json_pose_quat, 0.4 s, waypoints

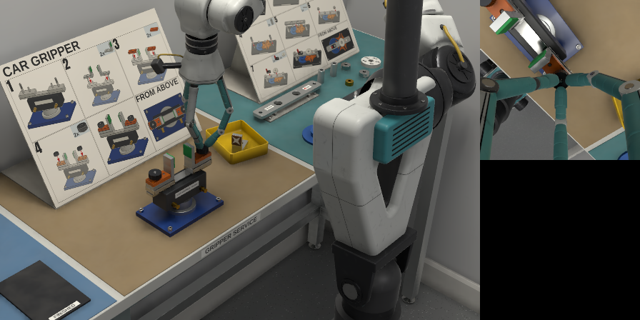R 406 30 136, 0 0 -100, 36 -93 0, 9, tips 0 -8 198, 9 9 200, -9 7 200. Camera -554 968 976, 56 -62 -55, -73 -69 2
{"arm": {"position": [0.406, 0.030, 0.136], "rotation": [0.001, 0.983, 0.183, 0.001], "gripper": 0.009, "thumb": [0.000, -0.008, 0.198], "index": [0.009, 0.009, 0.200], "middle": [-0.009, 0.007, 0.200]}}

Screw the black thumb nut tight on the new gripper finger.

{"arm": {"position": [0.406, 0.030, 0.138], "rotation": [-0.001, 0.820, 0.572, 0.000], "thumb": [0.000, -0.010, 0.199], "index": [0.009, 0.006, 0.199], "middle": [-0.010, 0.005, 0.200]}}
